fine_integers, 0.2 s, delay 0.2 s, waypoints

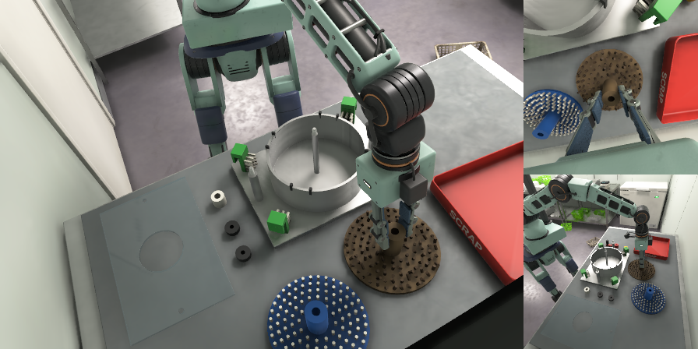R 694 245 928, 14 6 -99, -36 93 0, 35. Base. Camera 1020 76 1578, -60 -5 -80, 11 98 -14
69423,24535,92821,-5402,29449,467,3511,0,0,0

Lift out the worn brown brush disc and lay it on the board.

69338,24509,92619,-5506,29516,533,5231,15,38,0
